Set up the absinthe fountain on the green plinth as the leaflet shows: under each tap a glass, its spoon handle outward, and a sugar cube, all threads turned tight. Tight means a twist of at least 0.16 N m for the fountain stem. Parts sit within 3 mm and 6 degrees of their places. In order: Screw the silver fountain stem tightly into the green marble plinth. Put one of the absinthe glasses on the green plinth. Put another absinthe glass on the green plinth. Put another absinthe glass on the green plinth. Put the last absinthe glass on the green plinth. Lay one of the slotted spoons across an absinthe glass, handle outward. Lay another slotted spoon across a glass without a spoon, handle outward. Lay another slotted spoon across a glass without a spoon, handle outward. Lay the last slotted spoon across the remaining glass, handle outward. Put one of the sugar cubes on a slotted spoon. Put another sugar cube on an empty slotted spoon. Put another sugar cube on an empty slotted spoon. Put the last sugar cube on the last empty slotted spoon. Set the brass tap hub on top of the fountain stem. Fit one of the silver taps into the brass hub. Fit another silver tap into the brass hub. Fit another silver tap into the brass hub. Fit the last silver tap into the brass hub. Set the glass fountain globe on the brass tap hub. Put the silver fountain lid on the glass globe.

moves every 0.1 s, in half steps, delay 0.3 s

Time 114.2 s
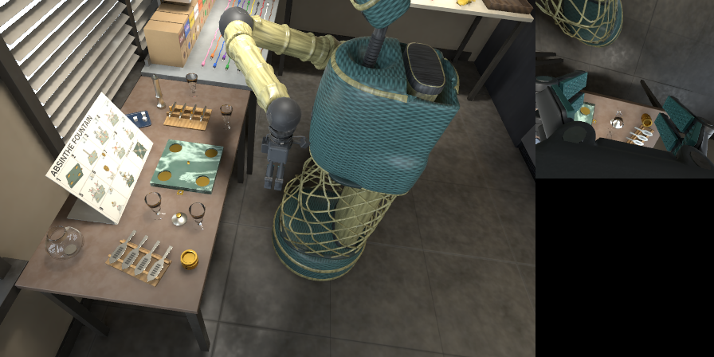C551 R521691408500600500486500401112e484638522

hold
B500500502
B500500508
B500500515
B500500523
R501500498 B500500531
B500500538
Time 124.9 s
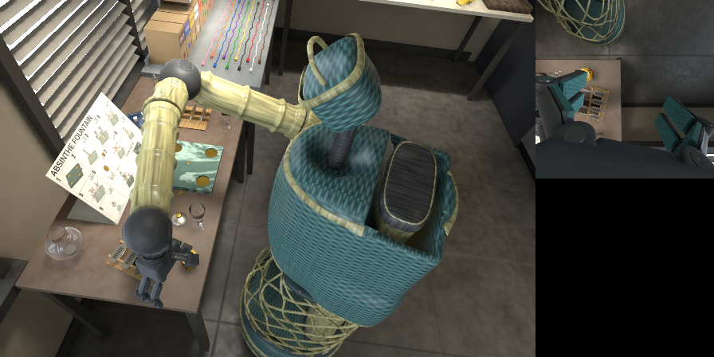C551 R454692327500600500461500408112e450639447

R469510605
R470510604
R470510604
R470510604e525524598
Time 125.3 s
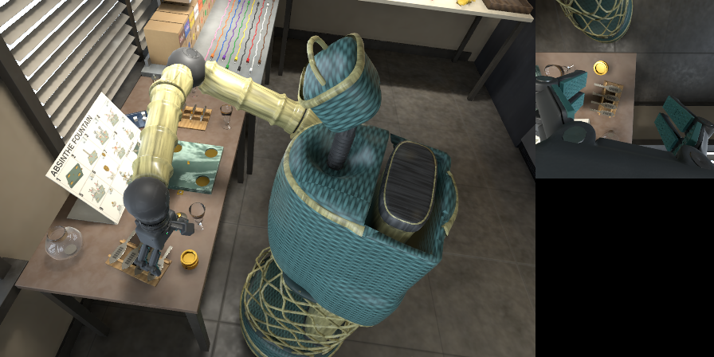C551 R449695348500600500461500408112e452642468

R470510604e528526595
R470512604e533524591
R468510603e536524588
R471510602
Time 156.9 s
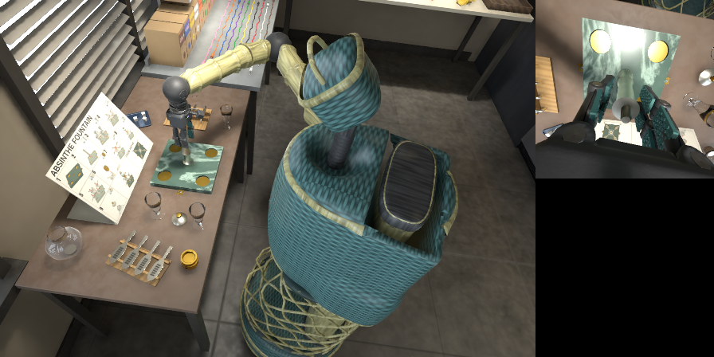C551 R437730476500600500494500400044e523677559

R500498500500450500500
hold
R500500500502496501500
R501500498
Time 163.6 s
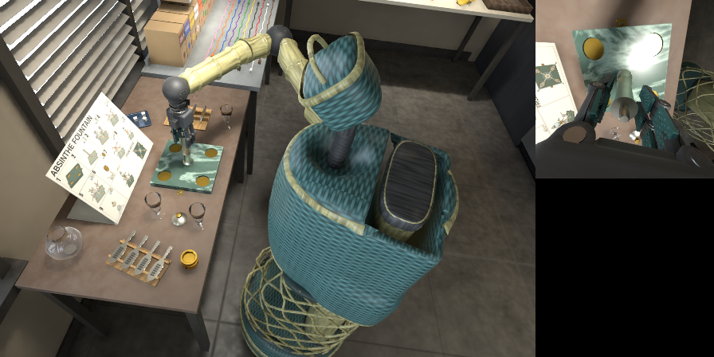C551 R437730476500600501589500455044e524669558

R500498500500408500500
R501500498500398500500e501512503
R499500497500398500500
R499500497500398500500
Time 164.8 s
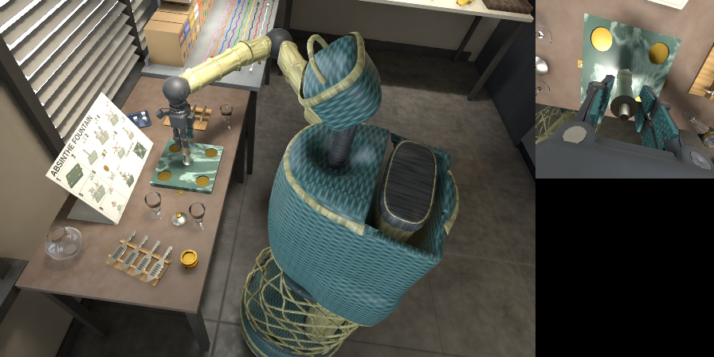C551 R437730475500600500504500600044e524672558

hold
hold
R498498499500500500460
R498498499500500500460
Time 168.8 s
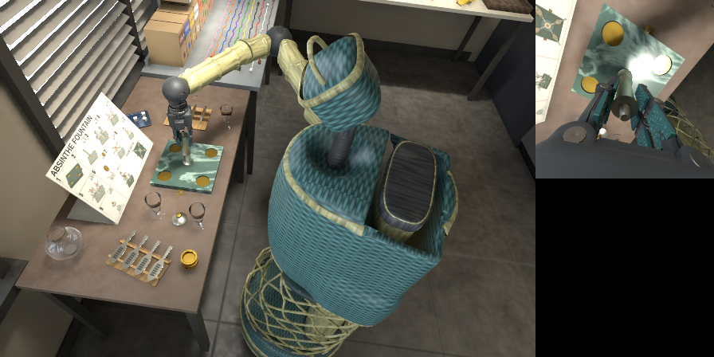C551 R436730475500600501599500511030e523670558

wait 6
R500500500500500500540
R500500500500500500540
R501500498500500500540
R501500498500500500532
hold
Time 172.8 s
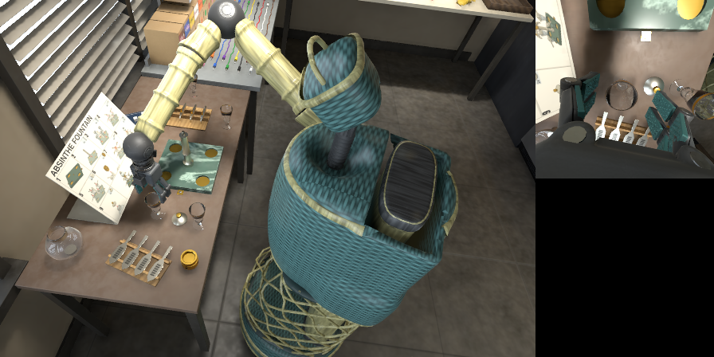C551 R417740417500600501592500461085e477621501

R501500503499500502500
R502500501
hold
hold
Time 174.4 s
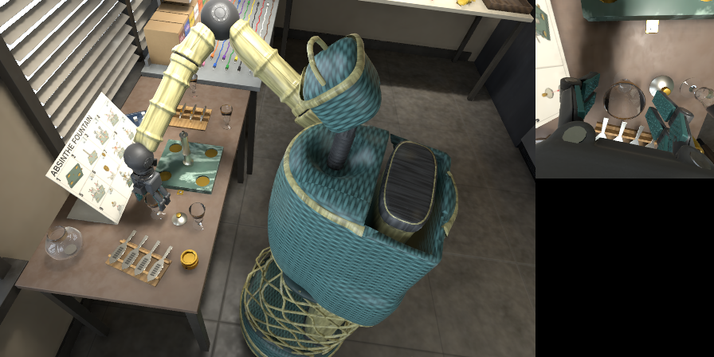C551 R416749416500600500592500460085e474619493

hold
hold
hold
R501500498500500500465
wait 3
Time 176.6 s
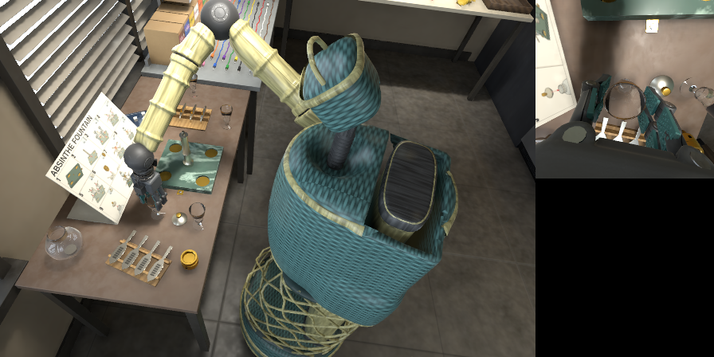C551 R416749416500600500592500460055e474619493

R499448547e545428487
R498458580e550450521
R494472600e550484557
R493482606e545502570
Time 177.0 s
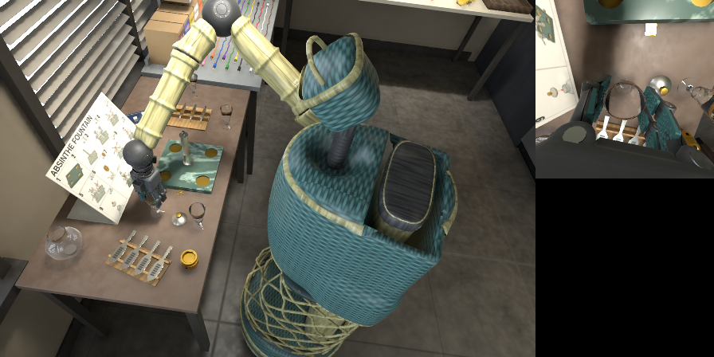C551 R416743418500600500592500460055e479610491

R494486605
R495486598
R497496586
R496508570
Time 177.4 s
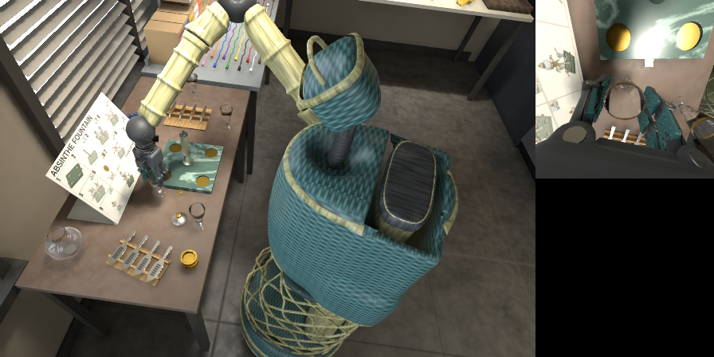C551 R415738440500600500592500460055e490608505

R497518541
R500520513
R500514500
R501504498
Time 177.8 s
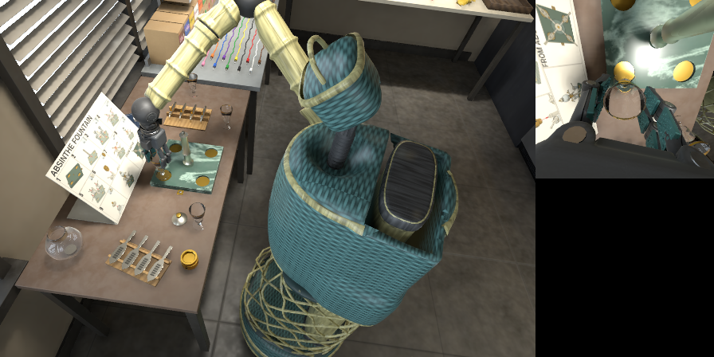C551 R415738457500600500592500460055e495611514

hold
hold
hold
hold
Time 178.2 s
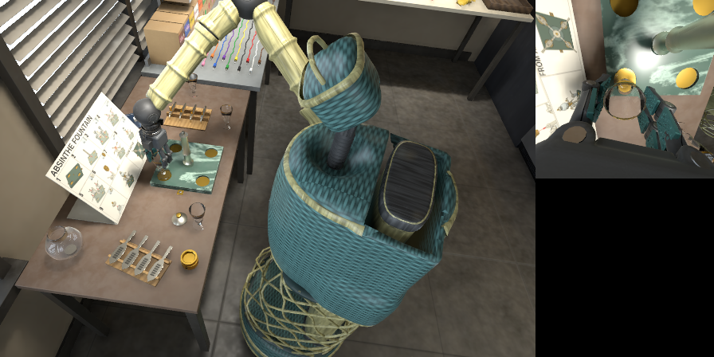C551 R415740458500600500592500460055e494612514

hold
R500500500
R499502502
R499506502
R500508500
R500508500
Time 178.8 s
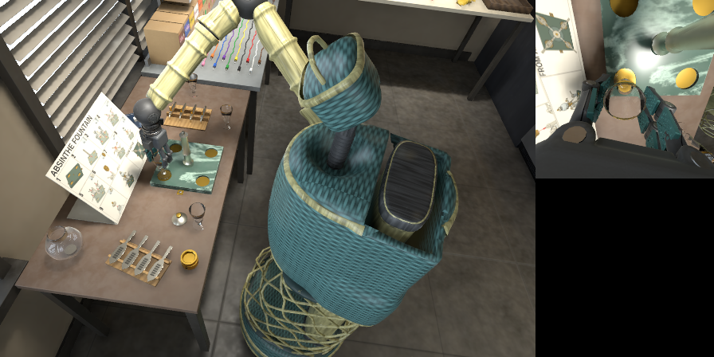C551 R415741458500600500592500460055e494612514

R501508498
R499508497
R500508500
R500508500
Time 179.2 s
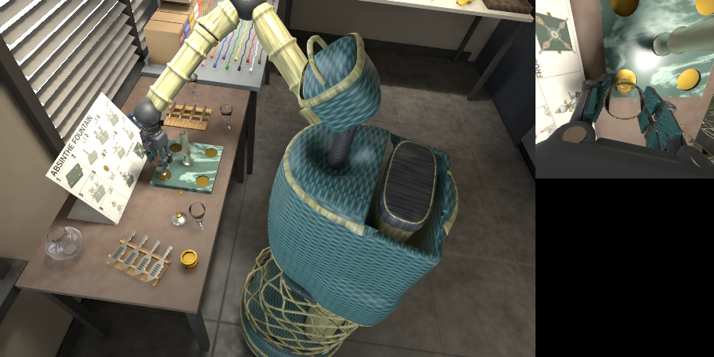C551 R415743458500600500592500460055e493613514

R501508498
R501506498
hold
hold
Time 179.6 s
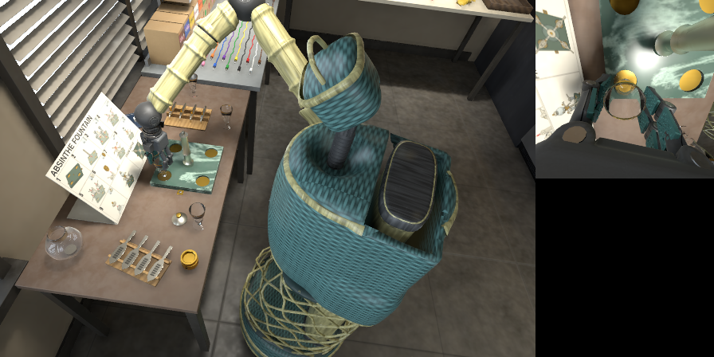C551 R415745458500600500592500460055e492614513

R500502500501500498530
hold
hold
hold
hold
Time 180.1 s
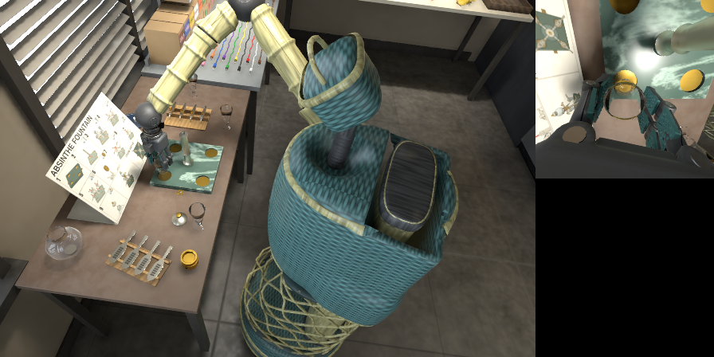C551 R415745458500600500592500460058e492614513

hold
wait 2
R501476498
R503452495500496500500
R514430482499488502500
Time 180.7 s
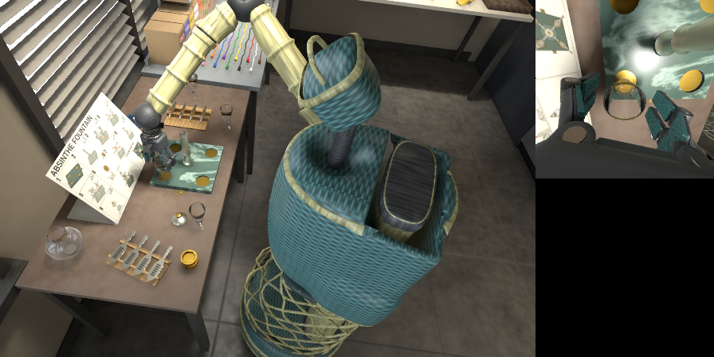C551 R415745458501600501592500460085e492614513

R527428469500478500500
R544446448500462500500
R557476432500450500500
R563504424501446498500e495502497
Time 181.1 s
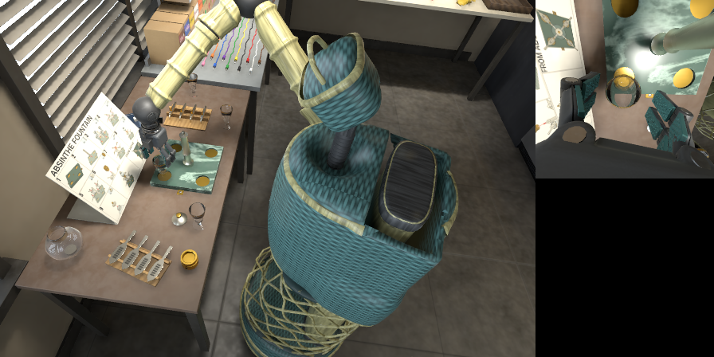C551 R417734456500600500594500466085e498608514

R564518423501444498500e484510492
R561522423499444497500e479508487
R563522424498446499500e476506481
R563522424498446499500e473506477
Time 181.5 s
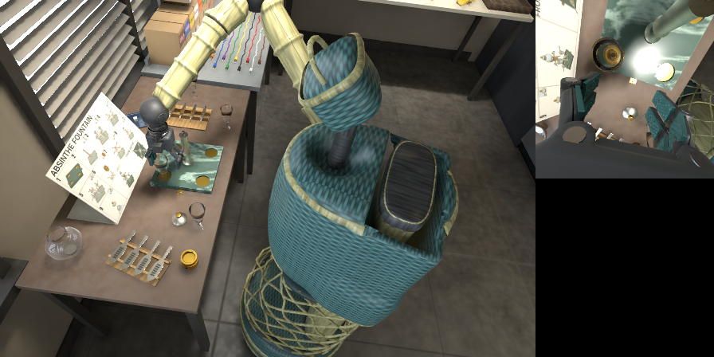C551 R429730441500600501600500502085e498606512

R563522424500444500500e469508473
R560520425500446500500
R559520427500448500500
R554518438499454497500
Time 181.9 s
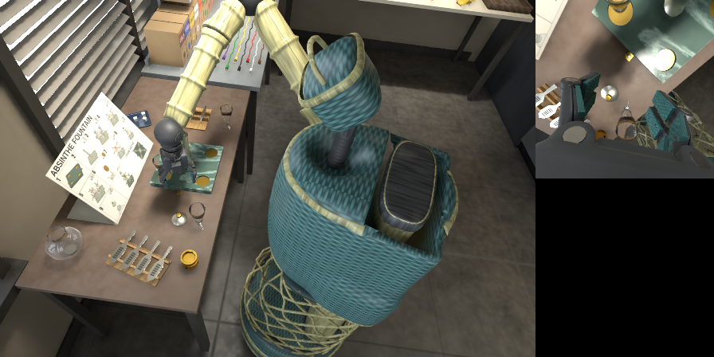C551 R442735425500600501590500543085e492607507

R543516450499464497500
R528516467498476499500
R514514482500486500500
R506510492
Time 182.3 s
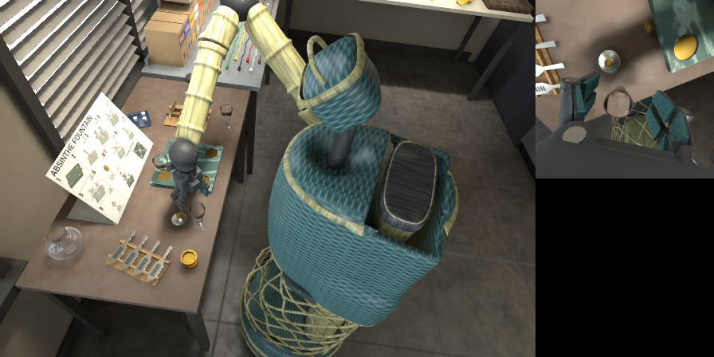C551 R455739409500600501567499575085e485608499

hold
hold
hold
hold
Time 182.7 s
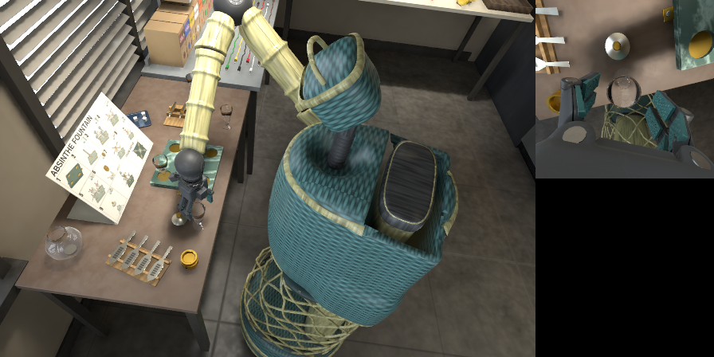C551 R457742406500600501562499579085e483609497

hold
hold
R500518500
R498536499
R498538499
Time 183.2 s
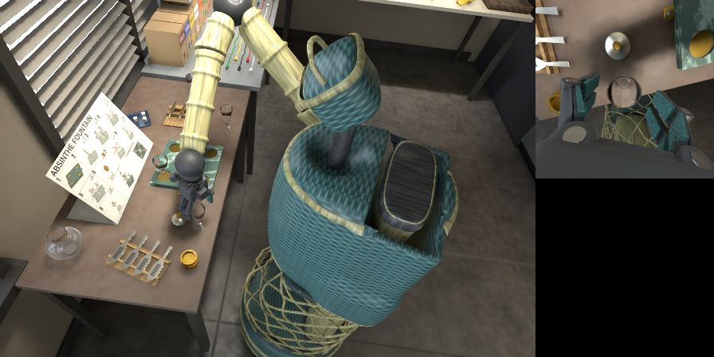C551 R457742406500600501562499579085e483609497

R500528500
R502514501
hold
hold
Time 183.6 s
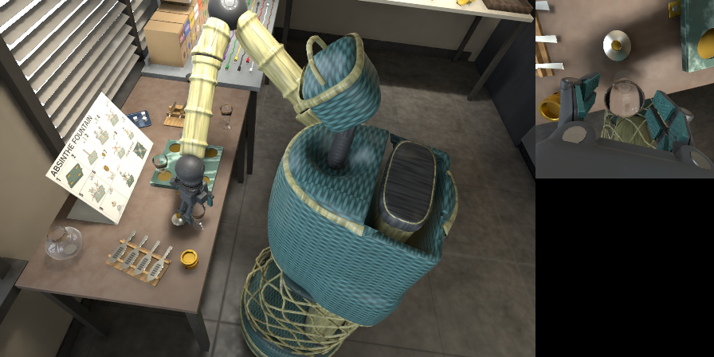C551 R457749406500600501562499579085e479613495

hold
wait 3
R501500498500500500466
hold
R500500500
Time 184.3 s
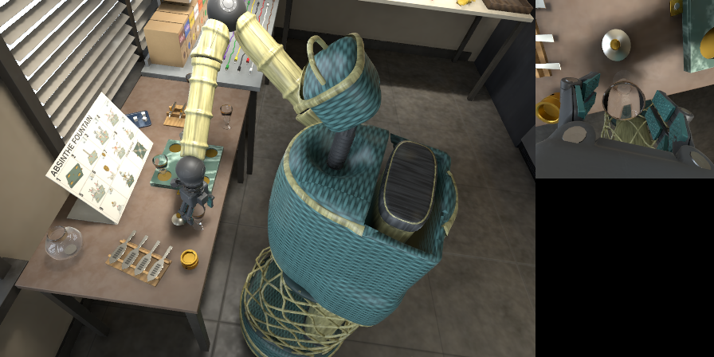C551 R457749406500600501562499579085e479613494

hold
R500500500500500500495
hold
hold
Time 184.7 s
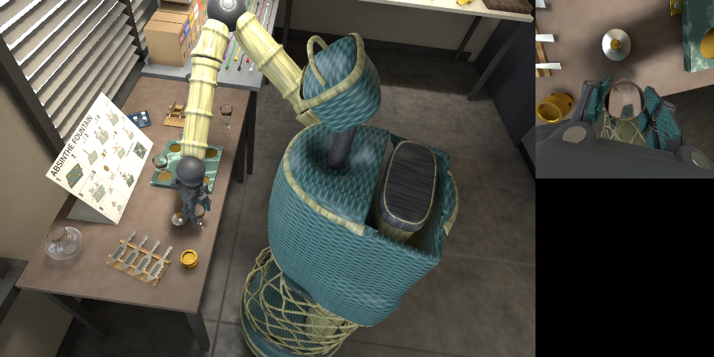C551 R457749406500600501562499579053e479613494

hold
R499478502
R499458511
R498452539
R496460570
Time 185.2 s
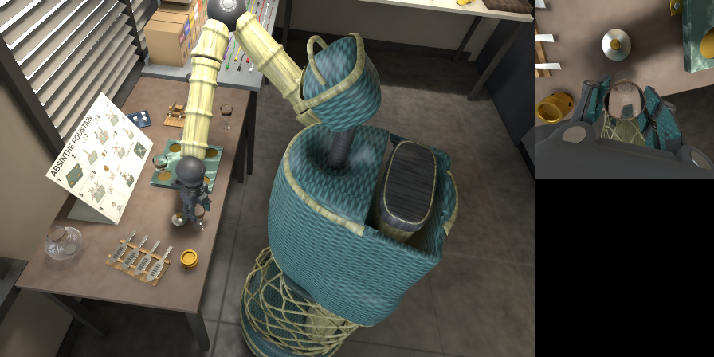C551 R457748407500600501562499579053e480612495

R493472589
R492484595
R492488595e566516583
R494490596
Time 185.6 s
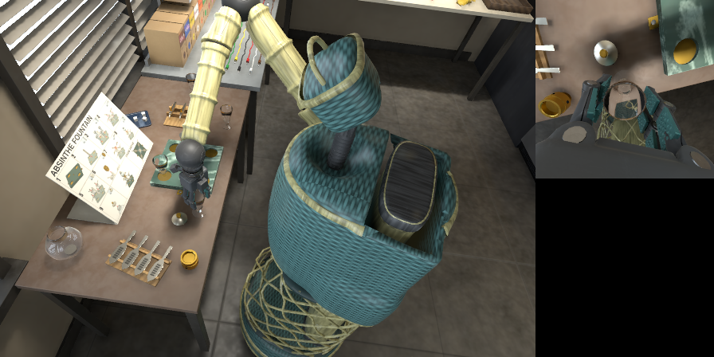C551 R456739420500600500562500579053e492609509

R493490597
R492492590
R493502575
R495512558
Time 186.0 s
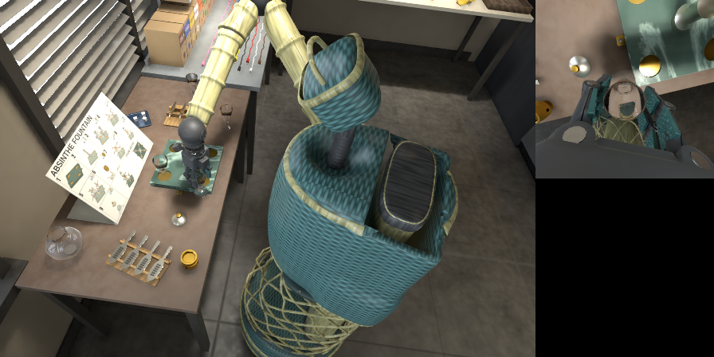C551 R455737441500600500562500579053e507613526

R497518532
R497520510
R498512499
hold
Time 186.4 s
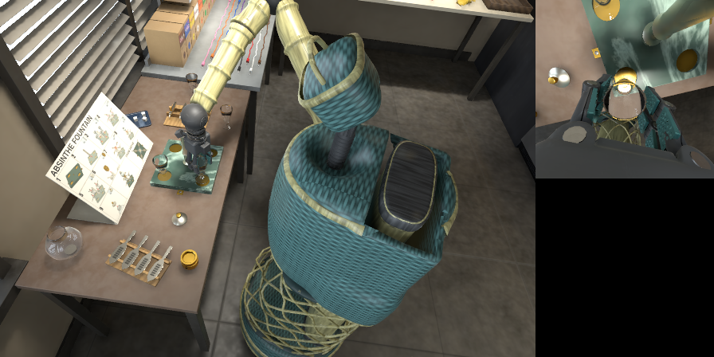C551 R454739454500600500562500579053e515616534

hold
hold
hold
hold
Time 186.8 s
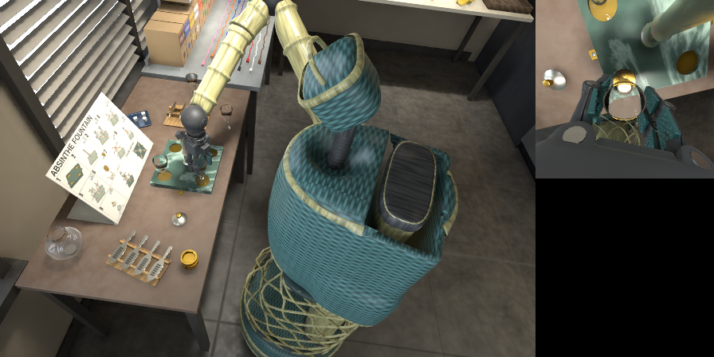C551 R454741454500600501562499579053e514617534

hold
R500502500
R501504498
R501506498
R501508498
R500508500
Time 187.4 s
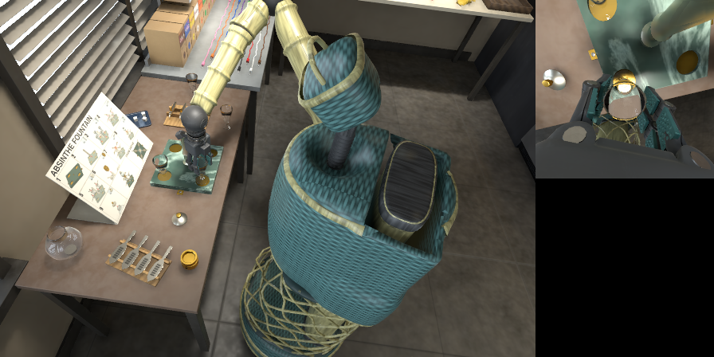C551 R454741454500600501562499579053e514617534

R500508500500498500500
R498508499
R498508499
R501508498
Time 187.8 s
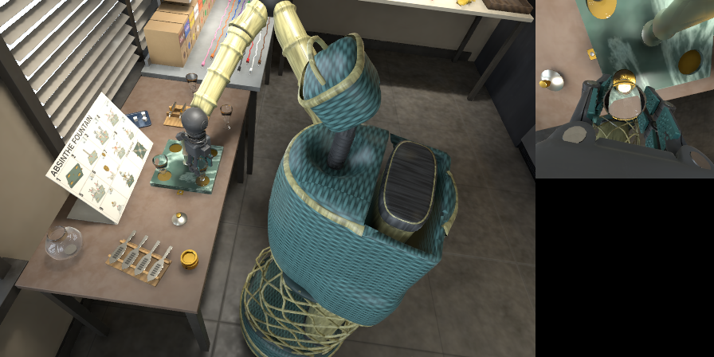C551 R454743454500600501562499579053e513618534

R501508498
R501506498
R500498500
hold
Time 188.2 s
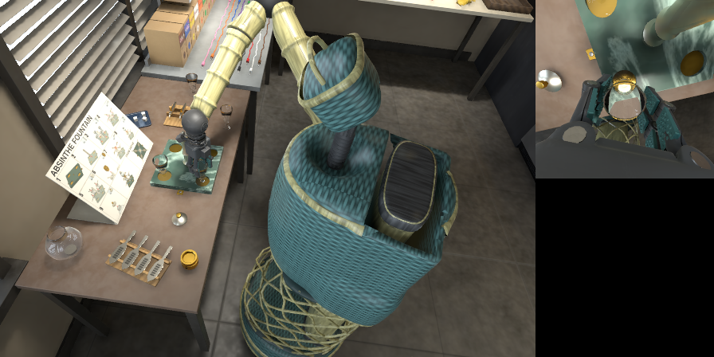C551 R454745453500600501561499579053e512619533

hold
hold
hold
hold
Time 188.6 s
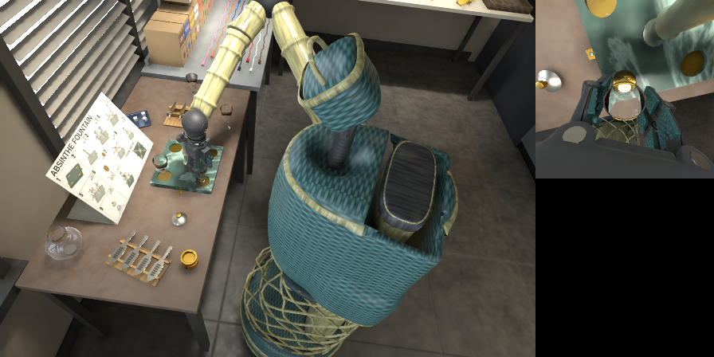C551 R454745454500600501561499579053e512619533

R500500500500500500532
hold
hold
hold
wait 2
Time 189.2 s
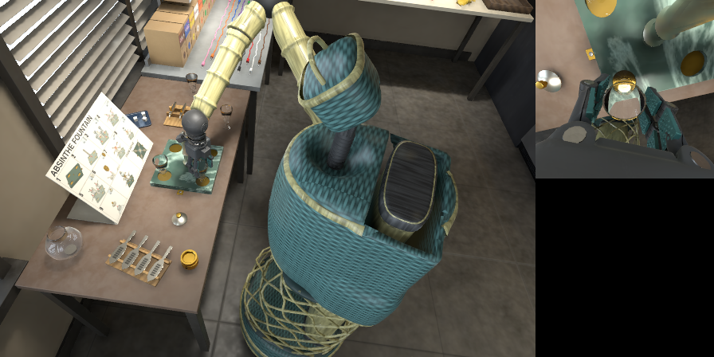C551 R454745454500600501561499579079e512619533

R501476498
R502448501
R503424515
R508416533
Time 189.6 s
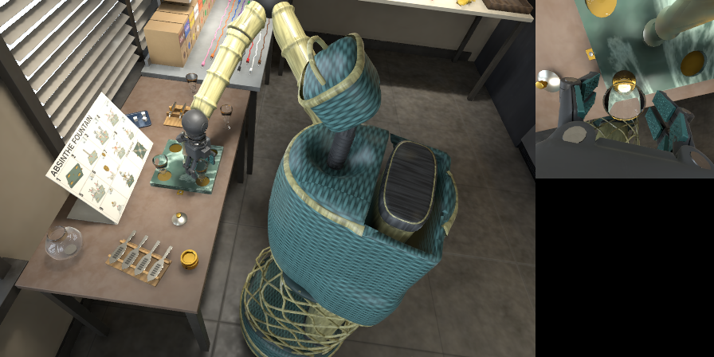C551 R454744454500600501561499579085e513618533

R512430560
R516456584
R517486598e590534557
R518508601
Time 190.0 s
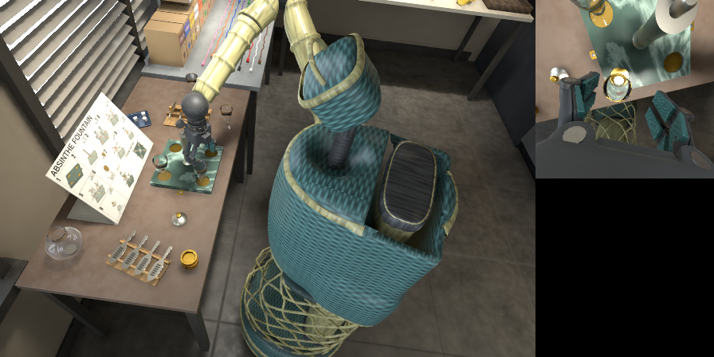C551 R456727461500600501561500579085e528613538

R517518603
R517520603
R519520604
R520520602
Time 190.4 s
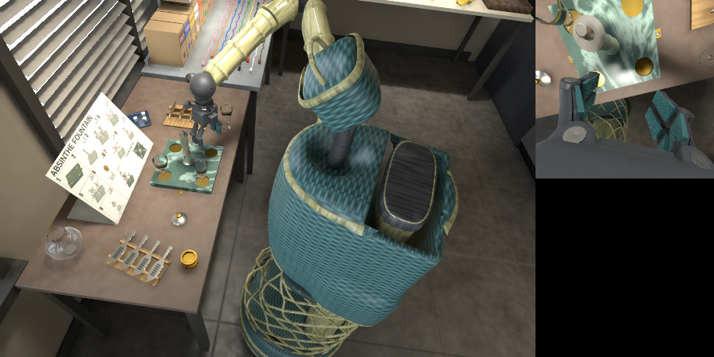C551 R460727482500600500561500579085e547622550

R520520602e573554533
R518520601
R519520604
R519520604
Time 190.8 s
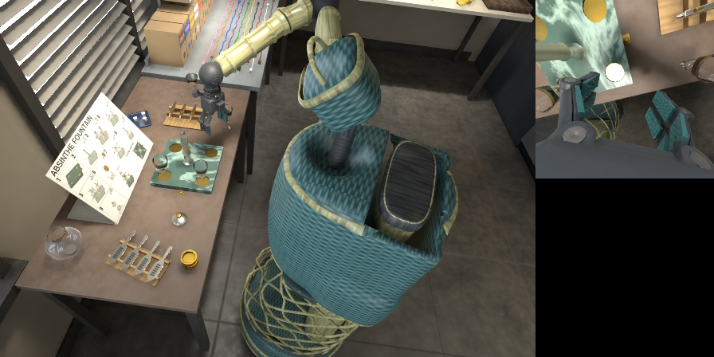C551 R464731504500600500561500579085e564632557

R517520603
R517520598501500498500
R517520587
R513520572
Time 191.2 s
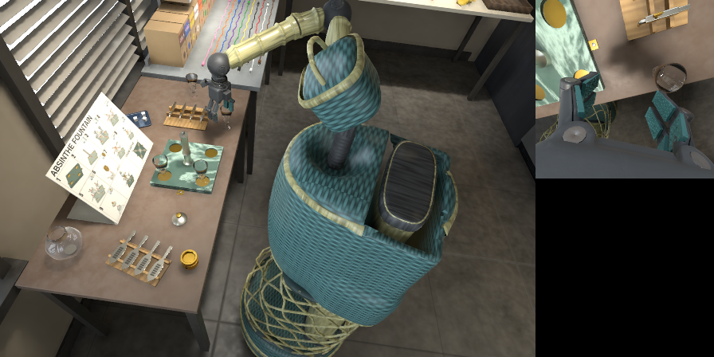C551 R469735526500600500561500579085e579643562

R507522544
R503522517
R501514503
R500504500
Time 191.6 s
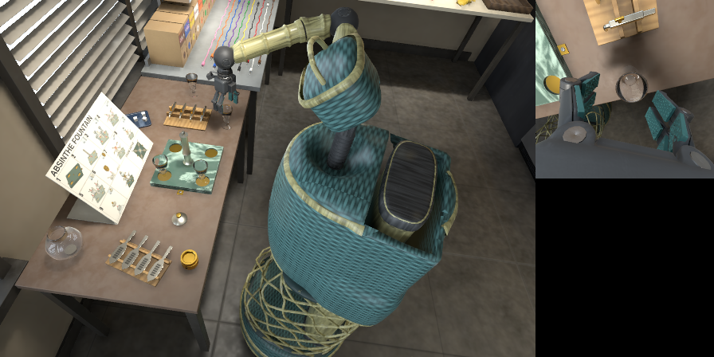C551 R472740542500600499561501579085e585650563

hold
hold
hold
hold
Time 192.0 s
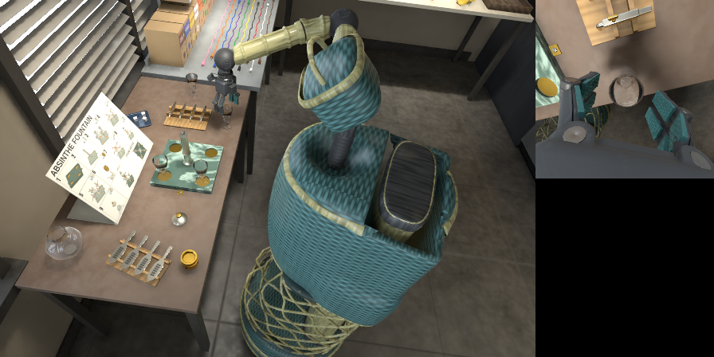C551 R472742542500600500561500579085e585650563

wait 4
R499498497
hold
hold
hold
R498518504
R499536506499500502500
R500538504
R502528501
